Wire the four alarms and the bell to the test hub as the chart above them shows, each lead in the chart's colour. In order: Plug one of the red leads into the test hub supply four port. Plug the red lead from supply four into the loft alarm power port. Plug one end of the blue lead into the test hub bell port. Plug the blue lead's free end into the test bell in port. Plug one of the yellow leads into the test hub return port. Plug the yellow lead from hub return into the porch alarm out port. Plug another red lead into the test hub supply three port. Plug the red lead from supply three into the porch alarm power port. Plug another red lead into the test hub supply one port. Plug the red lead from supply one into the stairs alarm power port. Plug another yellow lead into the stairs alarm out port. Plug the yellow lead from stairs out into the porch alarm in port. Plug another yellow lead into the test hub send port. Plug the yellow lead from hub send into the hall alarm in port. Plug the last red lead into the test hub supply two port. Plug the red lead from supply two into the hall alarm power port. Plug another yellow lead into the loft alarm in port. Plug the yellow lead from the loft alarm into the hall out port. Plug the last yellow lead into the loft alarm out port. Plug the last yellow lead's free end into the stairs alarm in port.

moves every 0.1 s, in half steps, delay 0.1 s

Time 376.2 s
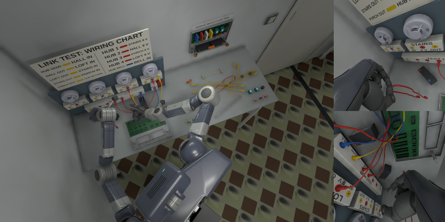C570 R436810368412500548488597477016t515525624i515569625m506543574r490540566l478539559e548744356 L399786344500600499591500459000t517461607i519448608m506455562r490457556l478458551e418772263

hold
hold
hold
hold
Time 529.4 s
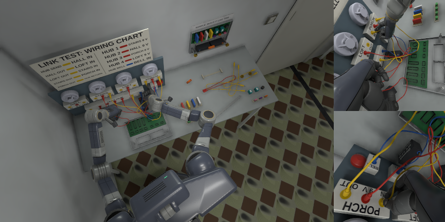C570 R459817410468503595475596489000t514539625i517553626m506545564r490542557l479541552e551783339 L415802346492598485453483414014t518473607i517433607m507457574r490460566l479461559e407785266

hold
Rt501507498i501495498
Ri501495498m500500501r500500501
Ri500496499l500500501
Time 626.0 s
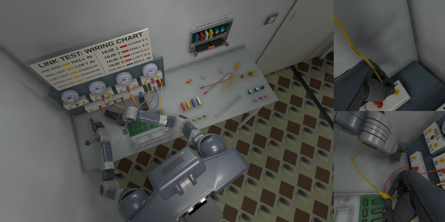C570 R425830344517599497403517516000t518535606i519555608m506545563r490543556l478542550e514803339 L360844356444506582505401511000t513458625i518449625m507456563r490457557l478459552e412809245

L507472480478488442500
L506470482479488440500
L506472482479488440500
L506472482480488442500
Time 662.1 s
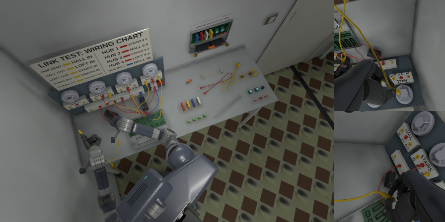C570 R420815336508600498414508550000t517535606i519556608m507545563r490543556l478542551e494816322 L379783316428501570482403482000t515463624i517447626m506455564r490458557l478458552e411815231

R578434519498462494500e530466550 L568512568500512500500
R581440524495462494500e552452564 L570512567501512502500
R587448527495460494500e571446566 L570510567501512502500
R589454530497460493500e582444557 L569510565500510500500
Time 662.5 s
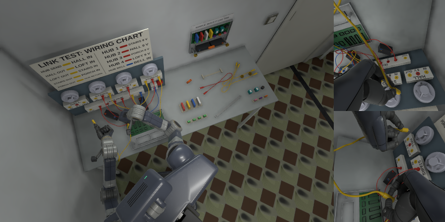C570 R440800342513599500403512519000t518535606i519556608m507545563r490543556l478542551e506806335 L397787334436500576481403484000t515463624i517447626m506455564r490458557l478458552e415811240

R586458530497462493500e588440547 L565510564500510500500
R578462527495466494500e586438536 L558508556502510499500
R558472520496474495500e569448524 L543506540502508499500
R536480512497484497500e545462515 L526504523500506500500
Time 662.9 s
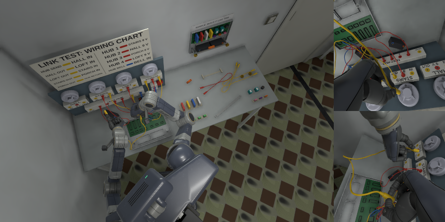C570 R457792348517599502402517494000t518535606i519556608m507545563r490543556l478542551e524794343 L410789347440500580479403485000t515463624i517447626m506455564r490458557l478458552e419807247

R515490503499492498500e523480507 L511500507
R503496497 L502498499
hold
hold
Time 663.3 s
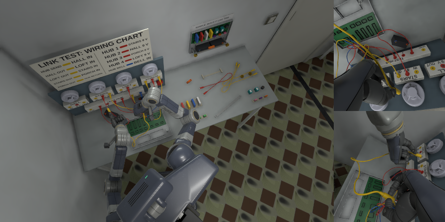C570 R459791349517599502402517490000t518535606i519556608m507545563r490543556l478542551e527791344 L411789349441500581479403485000t515463624i517447626m506455564r490458557l478458552e419806248

R502498499
hold
hold
hold
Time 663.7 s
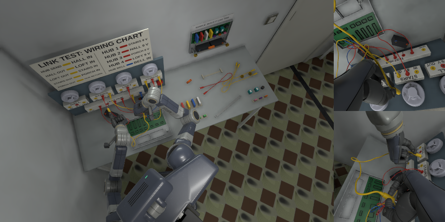C570 R459791349517599502402517491000t518535606i519556608m507545563r490543556l478542551e527791344 L411789349442500581479403485000t515463624i517447626m506455564r490458557l478458552e419806248

L498498494
hold
hold
hold
hold
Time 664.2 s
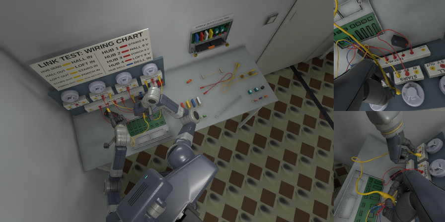C570 R459791349517599502402517491000t518535606i519555608m507545563r490543556l478542551e527791344 L411789349442500581479403485000t515463624i517447626m506455564r490458557l478458552e419806248

hold
B500499498
B499490488
Rt502512494i503487491 B496477473
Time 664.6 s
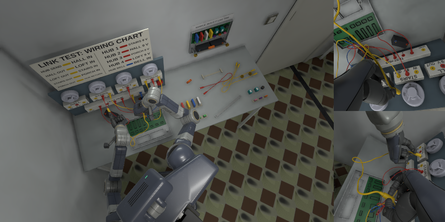C570 R460791349517598502402517491000t518535606i519556608m507545563r490543556l478542551e530791344 L411789349442500581479403485000t515463624i517447626m506455564r490458557l478458552e420806250

L511500504 B494465458
B493457448
B492454444
R504500499499500501500 B492456446
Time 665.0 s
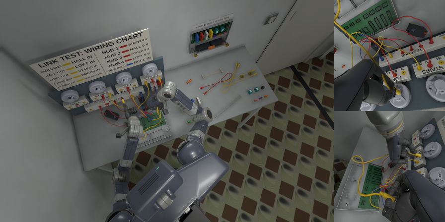C570 R490791364517598500402517505000t518535606i519555608m507545563r490543556l478542551e561791349 L442789370454500589477403488000t515463624i517447626m506455564r490458557l478458552e439806272

R495496490 B494463455
B496474469
B498488485
hold
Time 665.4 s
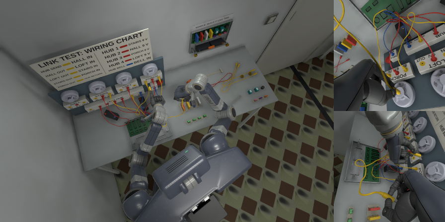C570 R519791373516599497403516516000t518535606i519555608m507545563r490543556l478542551e582791350 L472789385464500593476403491000t515463624i517447626m506455564r490458557l478458552e452807284

L489498495
hold
hold
hold
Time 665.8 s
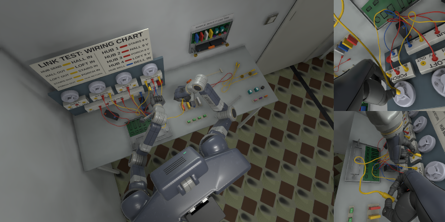C570 R516791372517598497403517516000t518535606i519555608m507545563r490543556l478542551e581792349 L469789384464500593476403491000t515463624i517447626m506455564r490458557l478458552e452806285

hold
hold
hold
hold
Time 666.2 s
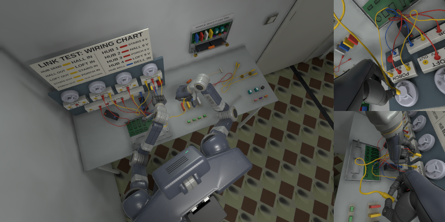C570 R518791372517599497403517516000t518535606i519555608m507545563r490543556l478542551e582792349 L471789384465500594476403491000t515463624i517447626m506455564r490458557l478458552e452806285

hold
hold
R487500493e504490505 L489500492499500502500
R467500488e506474512 L466502483498500503500
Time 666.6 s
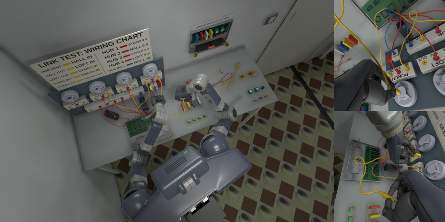C570 R517791372517599497403517516000t518535606i519555608m507545563r490543556l478542551e582791350 L470789384465500594476403491000t515463624i517447626m506455564r490458557l478458552e452807284

R437500482e501456523 L437504472498500506500
R412500476e488444533 L414508462497498508500
R399502472e462454539 L400510457496498509500
R398504471e436474538 L397510458496498509500
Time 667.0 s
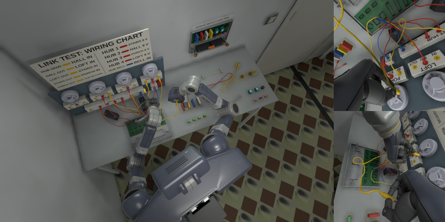C570 R502792368517598497403518516000t518535606i519555608m507545563r490543556l478542551e578780357 L455791378464501593481402494000t515463624i517447626m506455564r490458557l478458552e445812277

R397504472t500512494i503487490e424482534 L400510457494498508500
R397502472 L400510457494498508500
R398502471 L400510457496498509500
R398504471 L398510456496498509500
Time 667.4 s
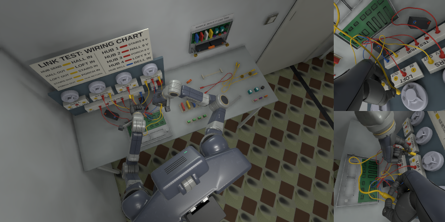C570 R479793363517598497403518516000t518535606i519555608m507545563r490543556l478542551e560776363 L433793369463502593488401497000t515463624i517447626m506455564r490458557l478458552e438816267

R397502472e410478512 L398508456496498509500
R397502472e409476506 L398510456495498511500
R397504472e405490495 L400510457495498511500
R398504474 L400510457496498509500e456494456
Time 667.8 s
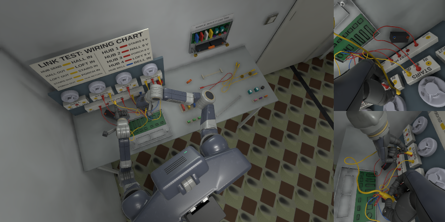C570 R459794358518598497403518516000t518535606i519555608m507545563r490543556l478542551e545772365 L413796361462503592494400501000t515463624i517447626m506455564r490458557l478458552e434818260

R402508471 L400510457494498508500e437484447
R411516473 L403516457494498508500e438482443
R432540475 L418534463495498511500e456488441
R455564477 L435554468495498511500e468492438
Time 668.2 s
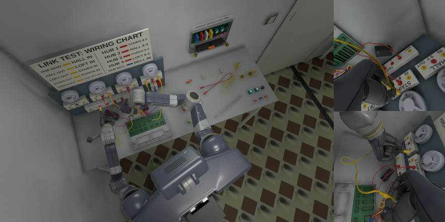C570 R437796352518598497403518516000t518535606i519555608m507545563r490543556l478542551e525770362 L390799352461504592501400505000t515463624i517447626m506455564r490458557l478458552e423816249

R475586480 L453576473493500510500e480498439
R487598481 L464592479493500513500e493504445
R491598479 L470600481493498513500e503506455
R491590481500500500500 L470600481495498511500e504504464
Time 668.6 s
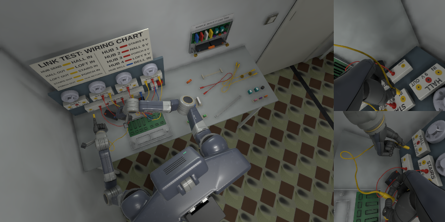C570 R429817347517598497403518516000t518535606i519555608m507545563r490543556l478542551e521780357 L377818346459504591511401510000t515463624i517447626m506455564r490458557l478458552e419816233

R493566485 L470600481495498511500e495496469
R497542490 L470598483493498510500e482486477
R501518496t501511495 L469584495493498510500e471476496
R504504498 L472566512495500506500e464470516
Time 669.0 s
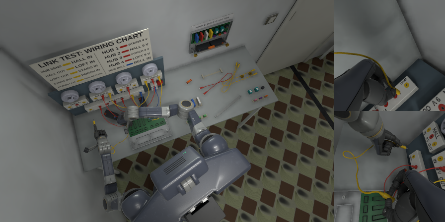C570 R427830344518598497403518516000t518535606i519555608m507545563r490543556l478542551e520785355 L369840343457505590519403514000t515463624i517447626m506455564r490458557l478458552e417814228

R503498500 L474542536498500503500e455460542
L476522554e454452563
L478508561e467456573
L480506559
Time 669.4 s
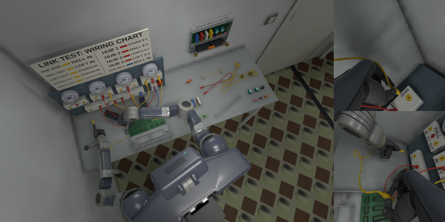C570 R427830344518598497403518516000t518535606i519555608m507545563r490543556l478542551e520785355 L364849350457505590521404516000t515463624i517447626m506455564r490458557l478458552e410807236

L487504545
L495500528
L499496512
hold
